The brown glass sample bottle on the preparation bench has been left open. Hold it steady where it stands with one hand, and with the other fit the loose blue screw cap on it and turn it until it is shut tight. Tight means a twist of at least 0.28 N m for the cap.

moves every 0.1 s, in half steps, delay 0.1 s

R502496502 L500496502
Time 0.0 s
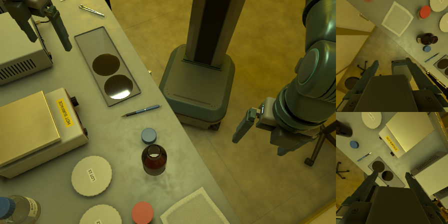C564 R435621353499600500404499528080e449558374 L551621289500600499404500528080e558558314

R514496498492502501500 L497496505492506503500
R535494488482504503500 L489494510481514505500
R558490482471506507500 L481490517469524511500
R577484475464506512500 L473482521462532516500
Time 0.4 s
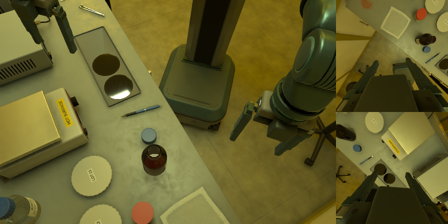C564 R439621351497600492405500530080e452558376 L549621290497599490406500535080e558558319

R586476469460508515500 L471472523459536521500
R586466467458510515500 L469462523457536523500
R584460468456510514500 L467454522458536527500
R584452470456508515500 L467446522461538531500
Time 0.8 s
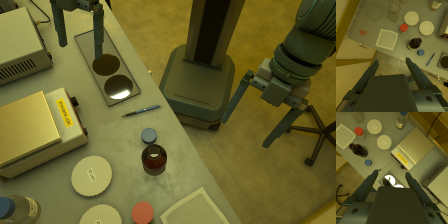C564 R459614343484590460407500537080e479558391 L541613295471588463421500561080e566558343

R586446469458508517500 L467438522463538533500
R586438469458508517500 L467430524465536534500
R584432468458508517500 L467422524468536538500
R582428470458508517500 L466416526470538539500
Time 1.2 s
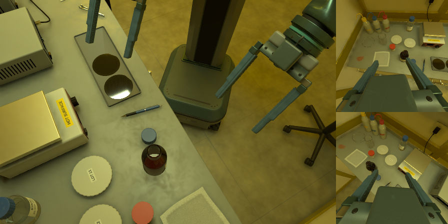C564 R475604336471574439409499542080e496558398 L535602299444570455437500578080e575558352

R584422470461508519500 L466410526472538541500
R584416470461508519500 L466404528477538542500
R571426476466508516500 L471414523482532537500
R548444484476506512500 L479436518489524528500
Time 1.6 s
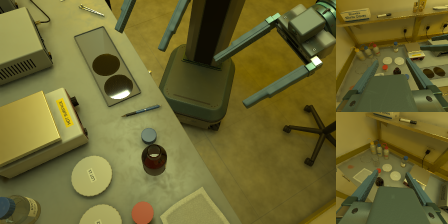C564 R493588329458549423412499547080e517558402 L528584304416541464460500592080e584558353

R523468492485502507500 L486462513493514517500
R508484499
hold
R499496504
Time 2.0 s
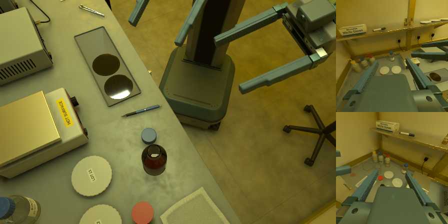C564 R498583327455540420413500549080e525558402 L526577306410531469468500595080e586558351

hold
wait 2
R499496506
hold
hold
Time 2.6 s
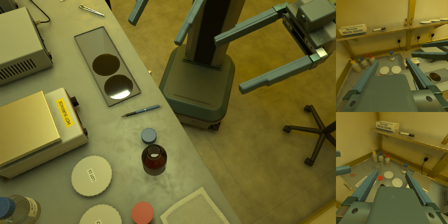C564 R497583327455540420413500549080e525558402 L526577306410531469468500595080e586558350

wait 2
R500502502e502506500 L501500504e500506500
R501508504e502512500 L501508504e502512500
R501514504e502520500 L500516502e500520498
R498520502e500526500 L500522502e500526498
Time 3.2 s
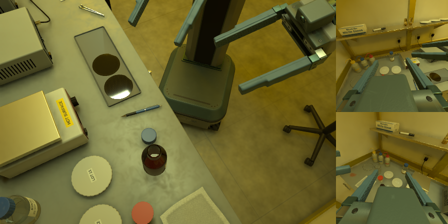C564 R497584327455540420413500549080e525559402 L526578306410531469468500595080e586559351

R498528502e500532500 L500528502e500532498
R500534502500500500500e502538500 L501534504e500538500
R501540504e502542500 L501540504e500542498
R501546504e500544498 L498546502e498544498
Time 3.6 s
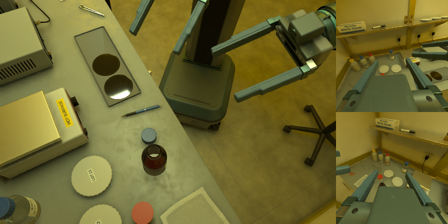C564 R497590327455540420413500549080e525565402 L526585306410531469468500595080e586565350

R501552504e499544496 L498552502e497544496
R498552502e499544496 L500552502e498544498
R498550502e499544496 L501550504e500544498
R500548502e502544498 L501548504e500544498
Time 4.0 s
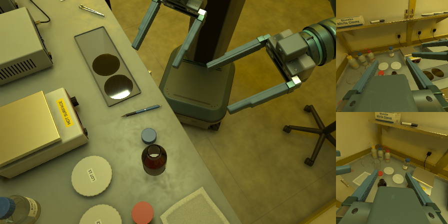C564 R497601327455541420413500549080e525575402 L526596306410532470468500595080e586575350

R501548504e502544498 L501548504e500544498
R501546504e502544500 L500546502e500544498
R501546504e502544500 L500546502e500544498
R500546502e502544498 L500546502e500544498
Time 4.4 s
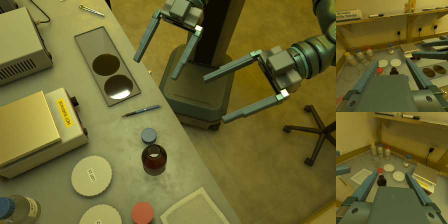C564 R497611328455541420413500549080e525585402 L526606306410532470468500595080e586585350

R500546502e502544498 L501546504e500544500
R500546502e500544498 L499546504e500544500
R500546502e500544500 L498546502e500544498
R500548502e500544498 L500548502e500544498
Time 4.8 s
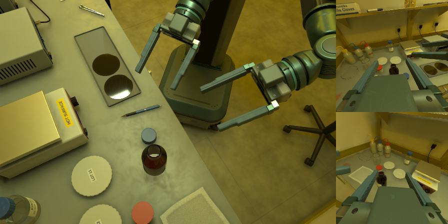C564 R497622327455541420413500549080e525598402 L526617306410532470468500595080e586598350

R499548504e500544500 L500548502e500544498
R499548504e500544500 L501548504e500544498
R500544502e502544500 L501544504e500544500
R500546502e502544498 L500546502e500544498
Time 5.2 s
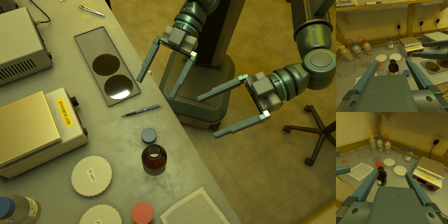C564 R497631328455541421413500549080e525605402 L526626306410533470468500595080e586605350

R500546502e502544500 L500546502e500544498
R501546504e500544500 L498548502e500544498
R501546504e502544500 L500546502e500544498
R500546502e502544498 L500546502e500544498
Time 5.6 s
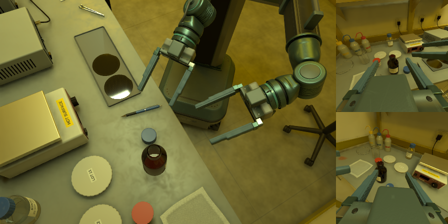C564 R497641328455541420413500549080e525615402 L526636306410532470468500595080e586615350

R500548502e500544498 L501548504e500544500
R500548502e500544498 L501548504e500544500
R498548502e500544498 L500548502e500544498
R498546502e500544500 L500546502e500544498
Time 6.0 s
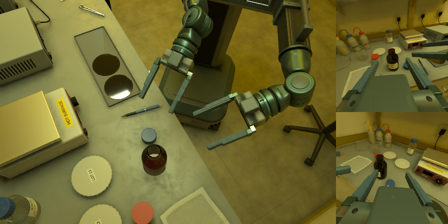C564 R497651328455541420413500549080e525625402 L526646306410533470468500595080e586625350

R500544502e502544500 L498544502e500544498
R501546504e502544500 L500546502e500544498
R500548502e502544500 L500548502e500544498
R500546502e502544498 L500546502e500544500
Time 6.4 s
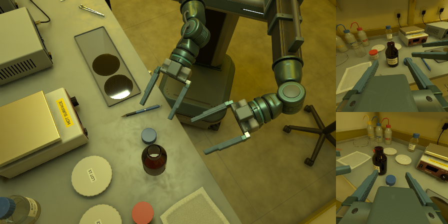C564 R497661328455541420413500549080e525635402 L526656306410532470468500595080e586635350

R500546502e502544498 L500546502e500544500
R501546504e500544500 L501546504e500544500
R500542502e500544500 L501542504e500544500
R500534502e502544502 L500536502e502544500
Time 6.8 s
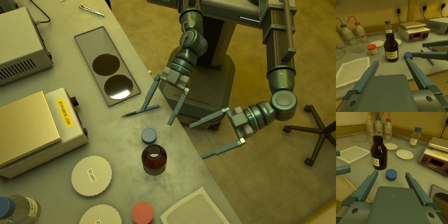C564 R497672328455541420413500549080e525648402 L526667306410532470468500595080e586648351

R500528502e502536502 L500528502e502536498
R500518502e500524500 L500518502e500524498
R498510502e500514500 L500510502e500514498
R498504502e500508500 L500504502e500508498
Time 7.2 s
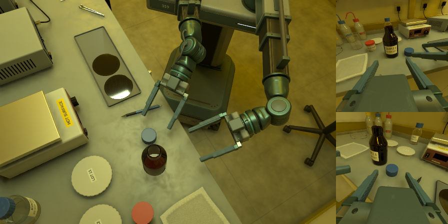C564 R497678328455540420413500549080e525653402 L526673306410531469468500595080e586653350

hold
hold
R500498500500500500486
R494502491502500498500
R486510478506500497500
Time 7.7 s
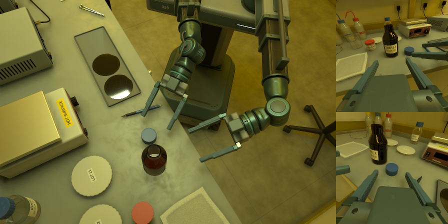C564 R497679327455540420413500549080e525654402 L526673306410531469468500595080e586654350

R480518465510500496500
R479520459511500494500
R481516469509500494500
R489510482
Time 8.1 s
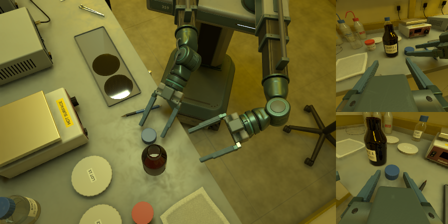C564 R493682320456546422413500549066e521654394 L526673306410531469468500595080e586654351

R495504493504500497500
hold
hold
hold
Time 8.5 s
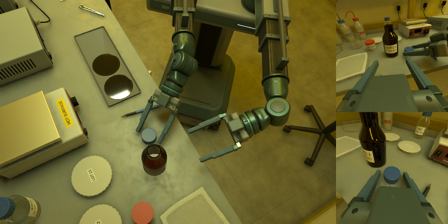C564 R492684318457549424413500549066e519654390 L526673306410531469468500595080e586654351

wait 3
R502496500
hold
R500496502
hold
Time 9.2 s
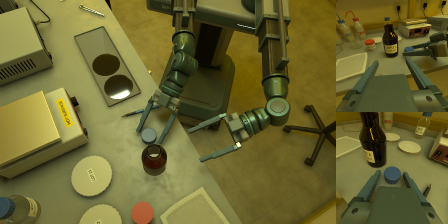C564 R492684318457549424413500549066e519654390 L526673306410531469468500595080e586654351

R500496502500500500460
R500496502500500500460
R500496502500500500460
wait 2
R500498502500500500460
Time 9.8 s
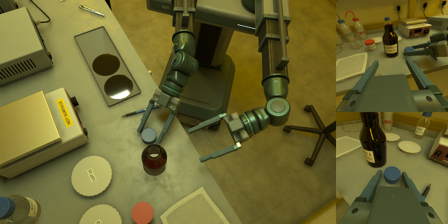C564 R492684318457548424413500549052e520654390 L526673306410531469468500595080e586654351

R500498502500500500490
R500498502500500500490
R500498502500500500490
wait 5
R500494502 L500494502
R500484502e500486500 L500484502e500486498
R498468502e500472500 L498468502e500472498
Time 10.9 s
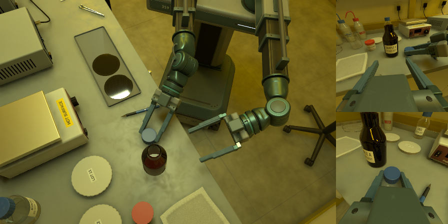C564 R492684317457548424413500549046e520653390 L526673306410531469468500595080e586653350

R498452502e500460500 L498452502e500460500
R500442502e502456502 L500442502e502456500
R500440502e502454502 L500440502e502454500
R500442502e502456502 L500444502e502456500
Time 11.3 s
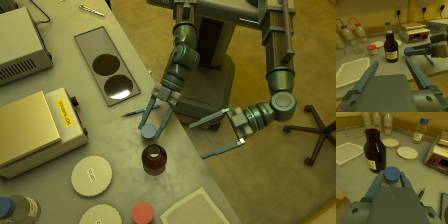C564 R492674318457547423413500549046e520646390 L526663306410530469468500595080e586646351

R500446502e502456500 L500446502e500456500
R500448502e502456500 L500448502e500456500
R500446502e500456500 L500448502e500456500
R498446502e500456500 L500446502e500456500
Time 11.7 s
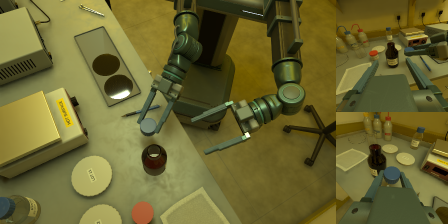C564 R492663317457547423413500549046e520633390 L526652306410529469468500595080e587633351

R498448502e500456500 L500448502e500456500
R500456502e499456496 L500456502e500456498
R500470502e499466496 L500470502e498466498
hold
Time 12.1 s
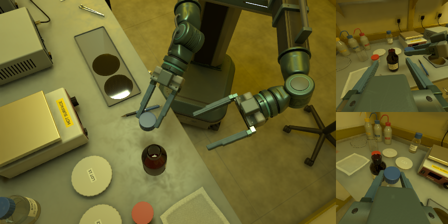C564 R492655318457548424413500549046e520624390 L526644306410531469468500595080e586624350

hold
R500498502
hold
hold
R502482500492496503500 L491510495503512493500
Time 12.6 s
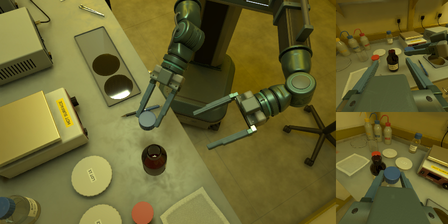C564 R492655318457548424413500549046e519624390 L526644306410531469468500595080e586624350

R503468495487490506500 L480526487504526485500
R504464487485482507500 L470542477505536479500
R508464476485476507500 L465550473504544475500
R512468463488468510500 L463552470503548471500
